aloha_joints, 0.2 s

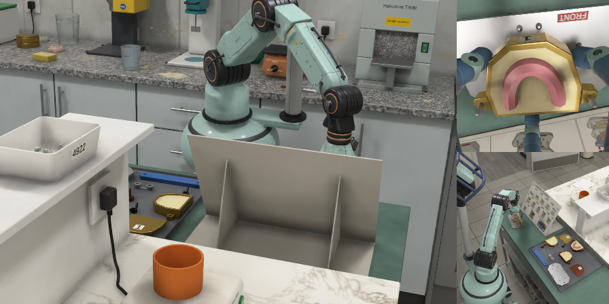R joints -46 43 77 -7 55 8, 404 428 52, -1 0 -100, 75 66 -1, 82, tips 0 -51 147, 43 23 146, -42 23 146. Torso joints 271. Base. Camera 1974 621 741, -90 -27 -35, -30 95 3
[-0.795, 0.748, 1.347, -0.121, 0.959, 0.134, 0.58, 0.000, -0.051, 0.147, 0.043, 0.023, 0.146, -0.042, 0.023, 0.146, 0.271, 0.000, 0.000, 0.000]

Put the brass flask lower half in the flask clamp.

[-0.794, 0.755, 1.346, -0.123, 0.951, 0.134, 0.48, 0.000, -0.028, 0.143, 0.015, 0.003, 0.137, -0.015, 0.004, 0.137, 0.271, 0.000, 0.000, 0.000]
